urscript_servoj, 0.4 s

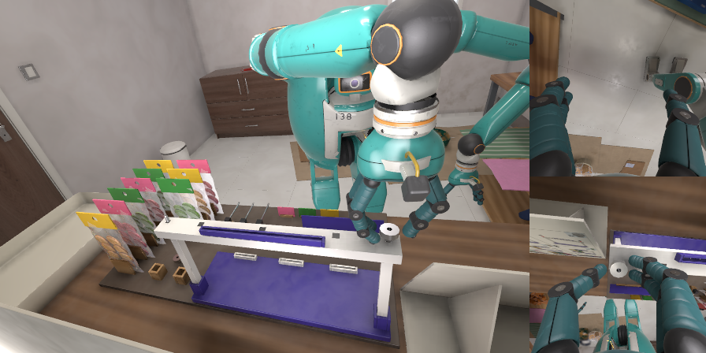R joints 107 22 -75 27 94 -96 126, 633 -95 1021, -1 -1 -100, -15 -99 1, 30, tips 0 -24 146, 12 23 147, -12 23 147. L joints 26 75 -91 116 -161 42 -7, 117 364 589, 0 0 -100, -1 -100 0, 126, tips 0 75 145, 12 -74 147, -12 -74 147. Torso joints 473. Base. Camera 909 -218 1298, -85 -10 -52, -1 98 -18
servoj([1.8667, 0.3776, -1.3166, 0.4629, 1.6446, -1.6726, 2.1923]) # right
rq_move(194) # right
set_thumb([0.000, -0.024, 0.146]) # right
set_index([0.012, 0.023, 0.147]) # right
set_middle([-0.012, 0.023, 0.147]) # right
servoj([0.4487, 1.3141, -1.5969, 2.0271, -2.8156, 0.7318, -0.1146]) # left
rq_move(0) # left
set_thumb([0.000, 0.075, 0.145]) # left
set_index([0.012, -0.074, 0.147]) # left
set_middle([-0.012, -0.074, 0.147]) # left
set_torso([0.473])
set_base([0.000, 0.000, 0.0000])

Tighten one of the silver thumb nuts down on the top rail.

servoj([1.8539, 0.3878, -1.2669, 0.4951, 1.5915, -1.6886, 1.3354]) # right
set_middle([-0.012, 0.024, 0.147]) # right
set_base([0.000, 0.000, -0.0001])
